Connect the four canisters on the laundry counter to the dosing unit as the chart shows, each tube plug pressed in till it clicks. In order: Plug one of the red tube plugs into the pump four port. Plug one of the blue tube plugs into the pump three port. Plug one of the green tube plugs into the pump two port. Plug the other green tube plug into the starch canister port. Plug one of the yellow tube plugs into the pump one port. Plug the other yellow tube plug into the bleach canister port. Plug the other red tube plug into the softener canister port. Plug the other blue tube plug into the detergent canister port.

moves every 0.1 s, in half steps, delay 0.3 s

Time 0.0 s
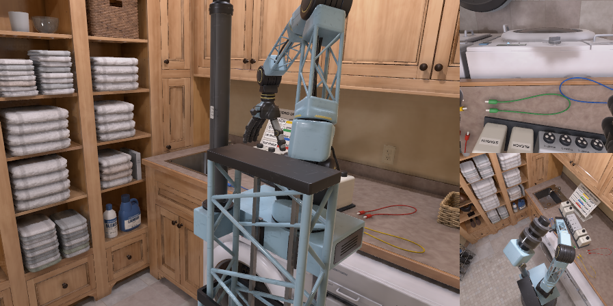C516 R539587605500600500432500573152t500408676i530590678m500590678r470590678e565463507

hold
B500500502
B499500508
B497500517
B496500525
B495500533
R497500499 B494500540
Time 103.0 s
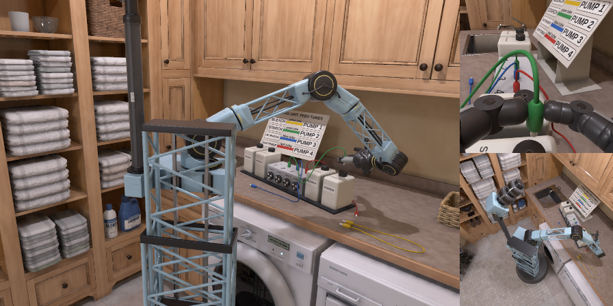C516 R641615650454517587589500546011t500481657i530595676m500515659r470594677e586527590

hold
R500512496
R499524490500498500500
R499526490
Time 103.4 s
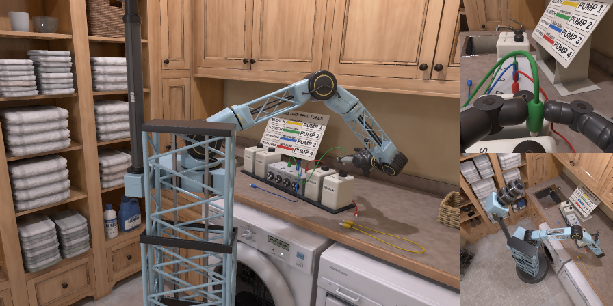C516 R641615650455517587589500546011t500481657i530595676m500515659r470594677e586527590

R500520493
hold
hold
hold
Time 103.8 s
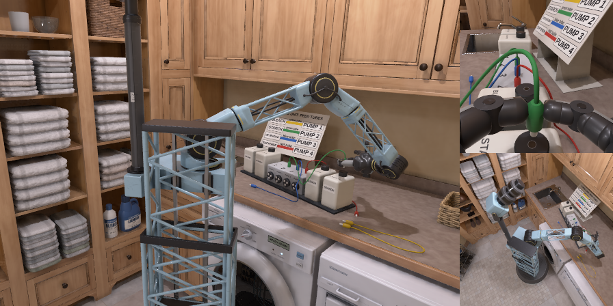C516 R641620649454517587588500547011t500481657i530595676m500515659r470594677e588530589

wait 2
R499504497501500498500
R499510497
R500512500
R499510502
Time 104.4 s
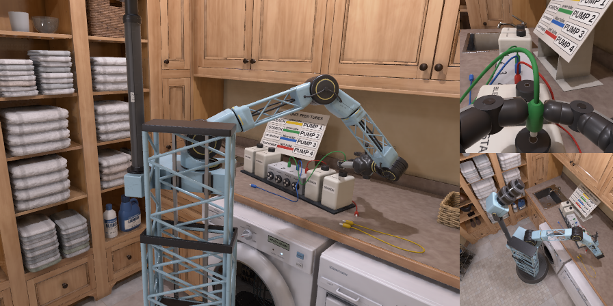C516 R641620648454517587588499547011t500481657i530595676m500515659r470594677e588531589

R499508502
hold
R500504500
R498504499
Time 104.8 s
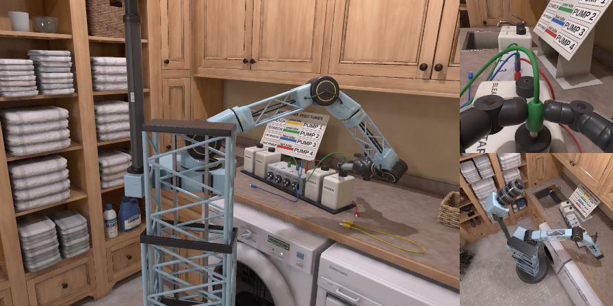C516 R641623648454517587588499547011t500481657i530595676m500515659r470594677e589532589

hold
R500500500
hold
hold
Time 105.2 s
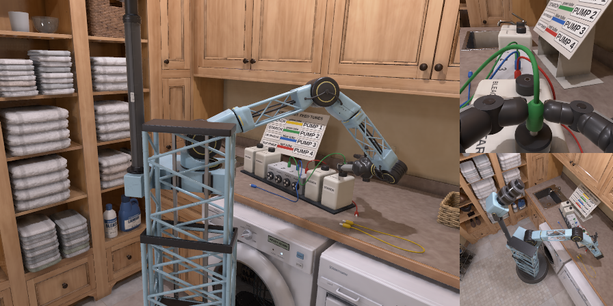C516 R641624648454517587588499547011t500481657i530595676m500515659r470594677e589533589

R500504500
R500508500
R500510500
R500510500
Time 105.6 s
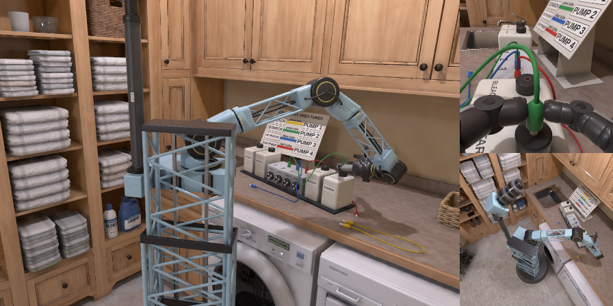C516 R641624648454517587588499547011t500481657i530595676m500515659r470594677e589533589

R500510500
R498510499
R498514499
R500518500
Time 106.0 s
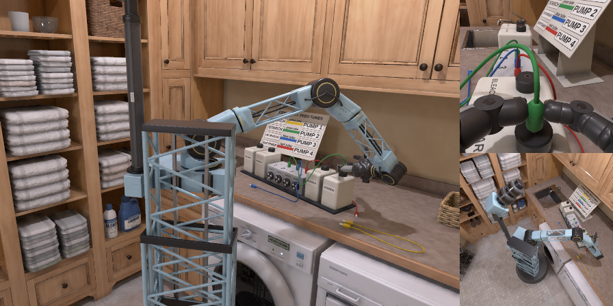C516 R641626648454517587588499547011t500481657i530595676m500515659r470594677e589534589

R501520498
R500522500500500500500
R500520500
R501524498
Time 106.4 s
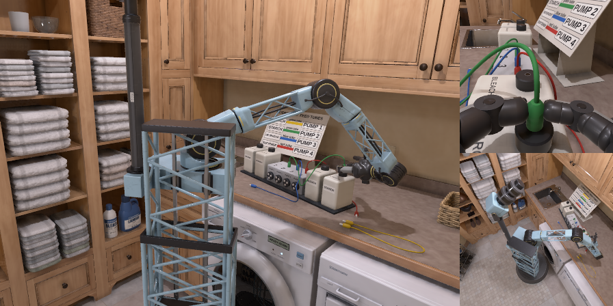C516 R641627648454517587588499547011t500481657i530595676m500515659r470594677e590535589

hold
Rt500510495m500482490
R497504501t500503498m500494497
R497494501t500499500m500500501e496494507
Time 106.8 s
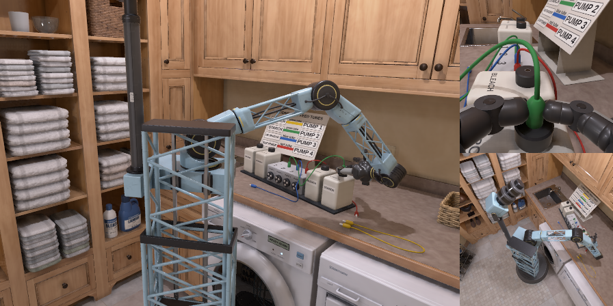C516 R641629648454517587588498547010t500481656i530595676m500515659r470594677e590537589

R497490501m500501500
R498488503t500499500
R499490502m500500499
R500494500t500497499m500502499
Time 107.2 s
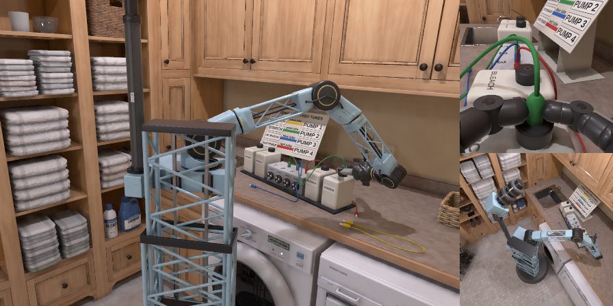C516 R641628648454518587588499547013t500480657i530595676m500516660r470594677e590536590

Rt500493500i500510495m500507500r500510495
Rt500492501i500517491m500508500r500517491
Rt500495502i500517490m500505501r500523486
Rt500499501i500516489r500519487
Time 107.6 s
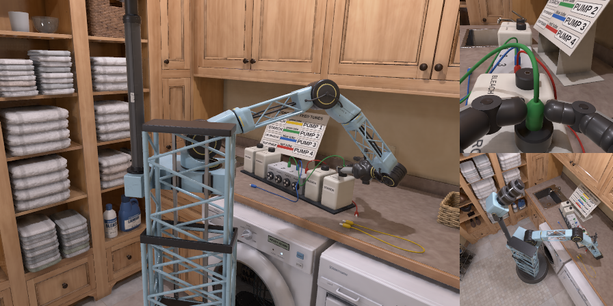C516 R641627648454517587588498547016t500478656i530595676m500518659r470594677e589535590

Rt500502501i500514490m500499501r500513490
R503494490t500502500i500511491m500499500r500508493
R510488480i500507494e504496474
R517482468r500503497e507494457
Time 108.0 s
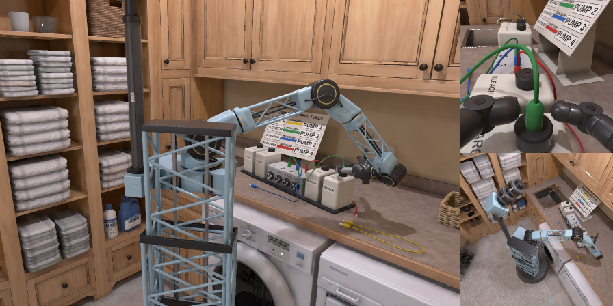C516 R641627648454517587588498547028t500473658i530615665m500524660r470618663e589535590

R522480460i500502498e506498459
R529482448e509506454
R531486441499498497500e510510441
R510486452495492492500e502494462
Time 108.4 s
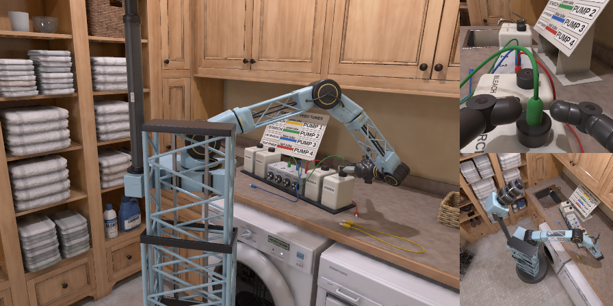C516 R644624643454517587588498547026t500474658i530624658m500523660r470624657e590534583

R486484473492484486500
R466480486487476478500
R458476481483472474500
R455472470482466468500
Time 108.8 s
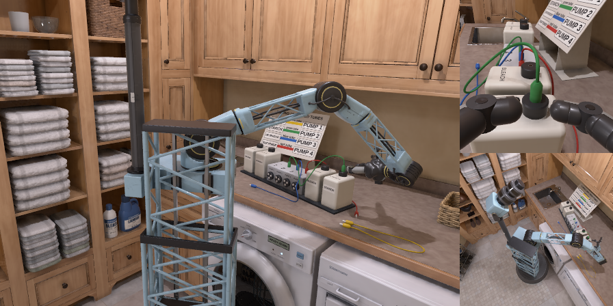C516 R647621632451521585586496551026t500474658i530624657m500523660r470624657e591533575

R452470464480460464500
R454472460478456463500
R456472457479456462500
R463476452479456462500
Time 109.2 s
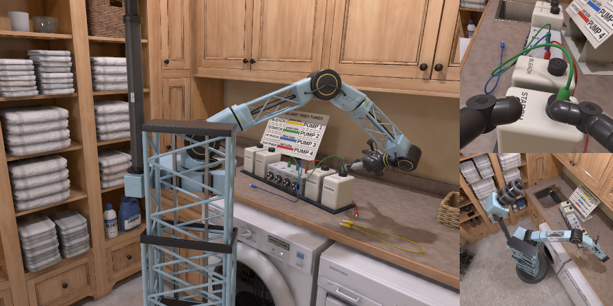C516 R638616627441542569571486569026t500474658i530624657m500523660r470625657e583519582

R469478451479454462500
R475484452480452460500
R480490453483452459500
R487496452483452459500
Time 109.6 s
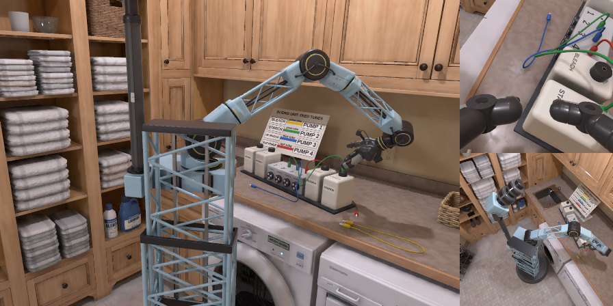C516 R630612616439567542542482589026t500474658i530624657m500523660r470625657e572502588

R495500455483452459500
R502508459484450460500
R507514462485450458500e441452525
R513518466487452459500
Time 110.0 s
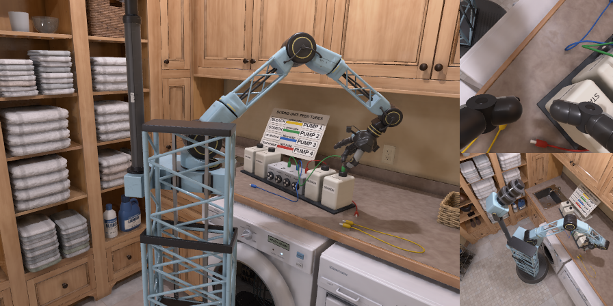C516 R626611605453587514505487599026t500474658i530624657m500523660r470625657e559489593

R517522473487452459500
R522526476489452461500
R524528480489452461500
R525528485491452462500
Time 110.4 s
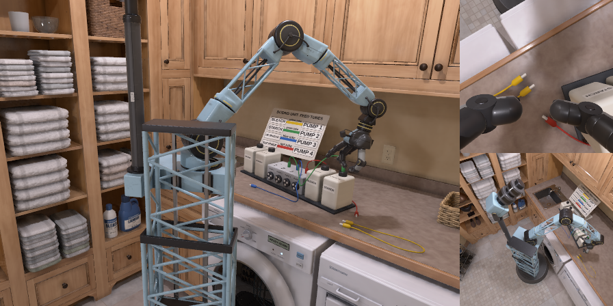C516 R629615597479597493468500595026t500474658i530624657m500523660r470625657e548480596

R525530489491452462500
R522530490491452462500
R520528494491452464500
R518526494491452464500
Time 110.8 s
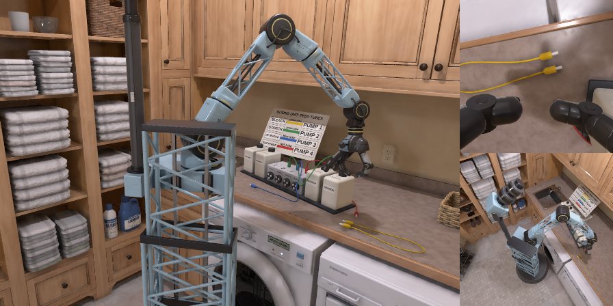C516 R635621593510598483440520578026t500474658i530624657m500523660r470625657e541476598

R515526495491452464500
R508526495491452464500
R503522495492452467500
R499518495491452469500e503530560
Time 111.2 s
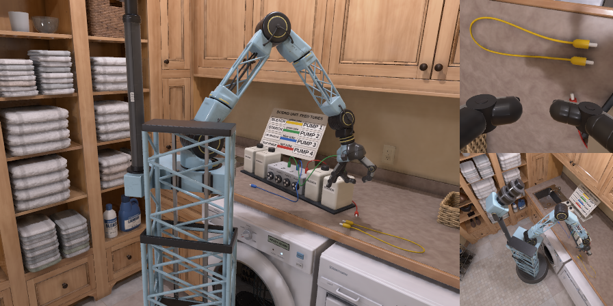C516 R641627591541590486425542551026t500474658i530624657m500523660r470625657e539476602

R496518491489450468500e516536551
R493516489490446470500e532538531
R489518487489442475500e547538507
R487524487491442483500
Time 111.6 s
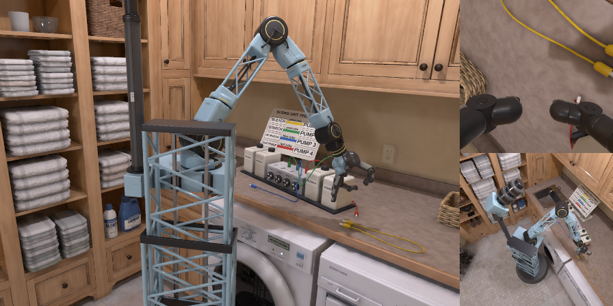C516 R642631590563577499424562520026t500474658i530624657m500523660r470625657e540482614

R487528490492442493500
R491532492493446503500
R494534494496452511500
R495536497496458519500
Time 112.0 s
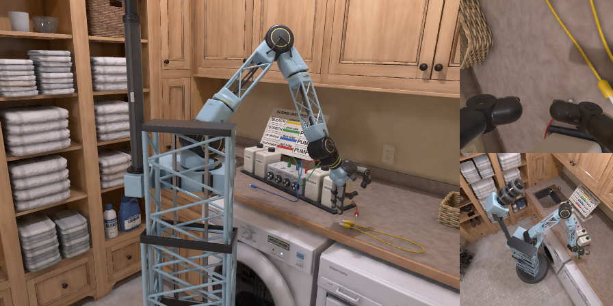C516 R640636588570568521434573484026t500474658i530624657m500523660r470625657e551489612

R497536498495462523500
R496534495493468526500
R496534495492470528500
R498534496491472530500
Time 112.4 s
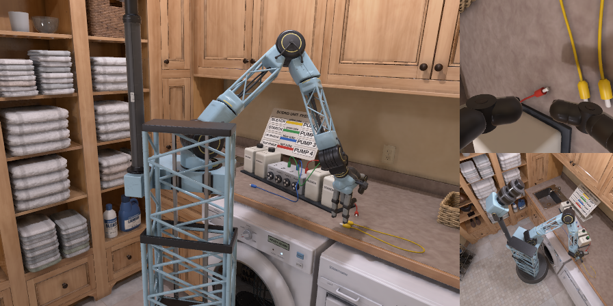C516 R639643588553575539437566459026t500474658i530624657m500523660r470625657e560494603

R498534496489474533500
R499534497485476536500
R498536499482478538500
R498534499480478541500
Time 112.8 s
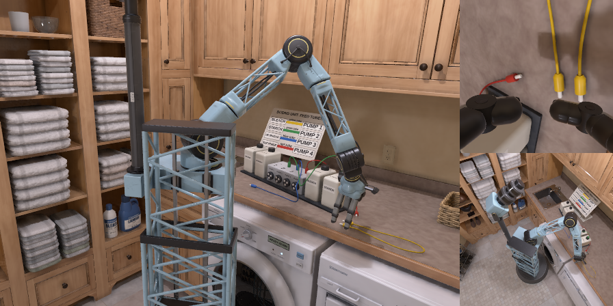C516 R638651587527586543436550442026t500474658i530624657m500523660r470625657e566500602

R501532498477480542500
R504526500474484538500
R505520503476486532500
R504514505479490523500
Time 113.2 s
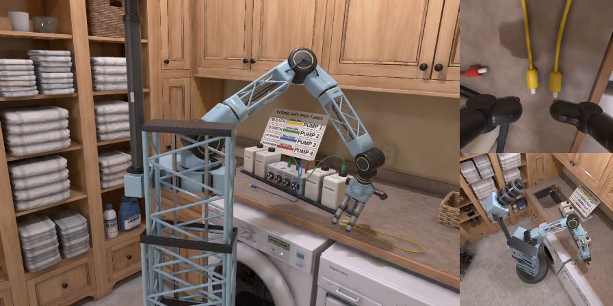C516 R637658586494594533436522426026t500474658i530624657m500523660r470625657e573515612

R504510505483494516500
R502506501492496509500
R501502503498498503500
R500500500
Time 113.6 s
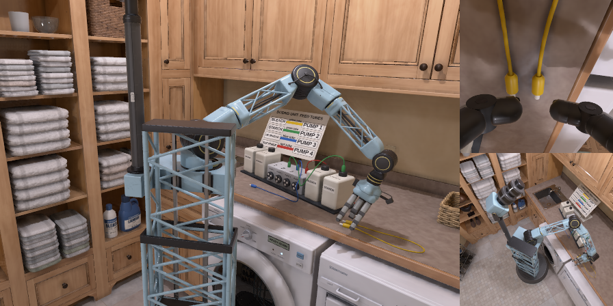C516 R637662586471594516441496420026t500474658i530624657m500523660r470625657e576528620

hold
R500502500
R499512497500502500500
R499524495
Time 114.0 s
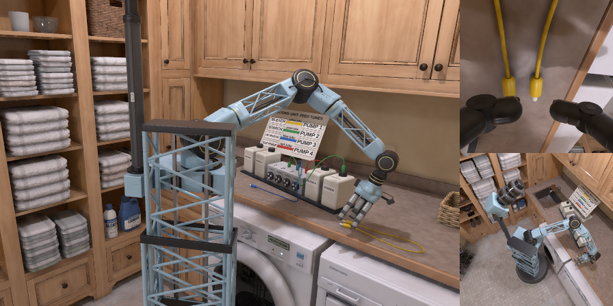C516 R637663586468594514442492419026t500474658i530624657m500523660r470625657e576530621

R499530495502502501500
R500532496
R500534496500502500500
R499534497
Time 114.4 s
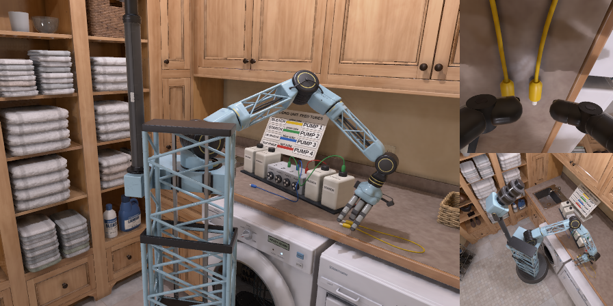C516 R637666586468594514441492420026t500474658i530624657m500523660r470625657e578533620

R499530497
R499524497
R500518500
R499514502
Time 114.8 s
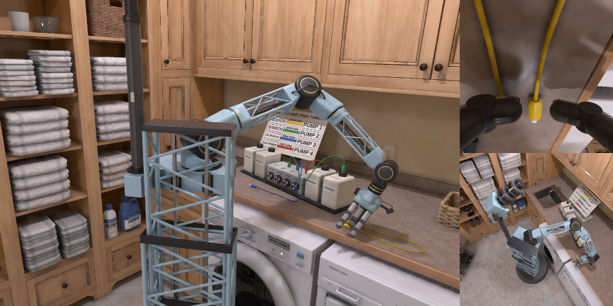C516 R637674585468594515440492420026t500474658i530624657m500523660r470625657e580538619

R492510505
R488506509t500500501
R483504513
R482502515
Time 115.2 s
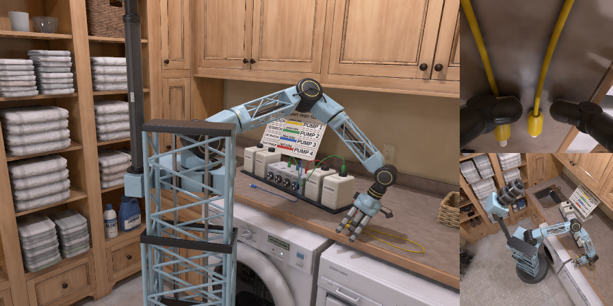C516 R637677585469594515440493420025t500475657i530624657m500523660r470625657e581539619

R481502512t500499502
R484504511
R489506507t500498502
R492508505
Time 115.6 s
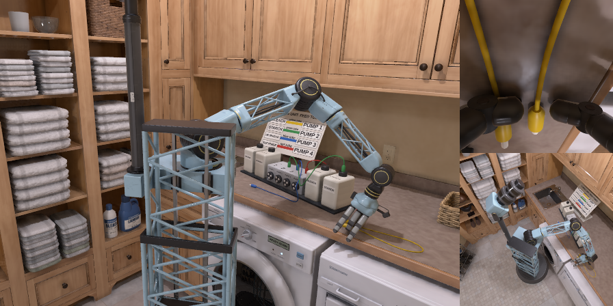C516 R634677587469594515440493420024t500476657i530624657m500523660r470625657e579537621

hold
Rt500500502m500498500
Rt500504501m500495500
R495510501
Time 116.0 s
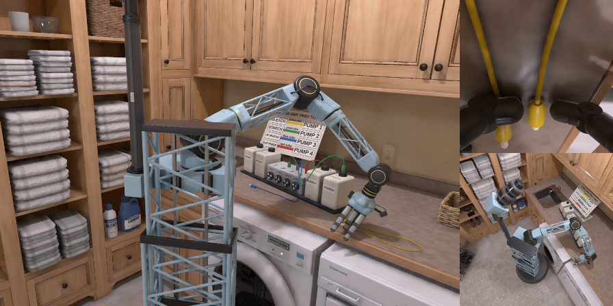C516 R633677588469594515440493420024t500476657i530624657m500523660r470625657e579537622

Rm500495500
Rt500503501m500495500
R494508499m500495500
Rt500499501m500501500
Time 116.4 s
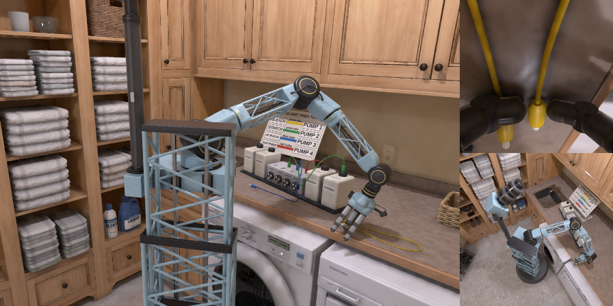C516 R633677589470594516440494420017t500479657i530624657m500519660r470625657e579537622

R494510499t500504498i500498502m500491495r500497503
Rt500510495i500495504m500482489r500494505
Rt500515493i500493506m500475485r500493506
Ri500492506r500492506
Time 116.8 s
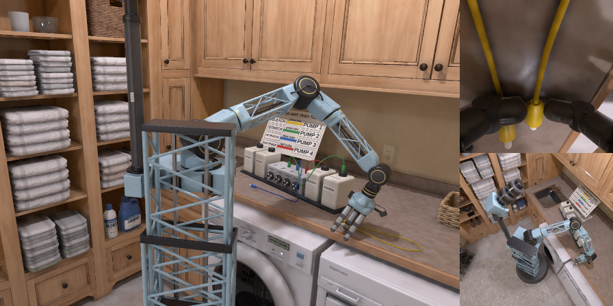C516 R633677589469594516440494420014t500479656i530624657m500517660r470624657e579537622

R494510499i500492506r500492506
Ri500492506r500492506
Ri500492505m500477486r500492505
Ri500492505r500492505
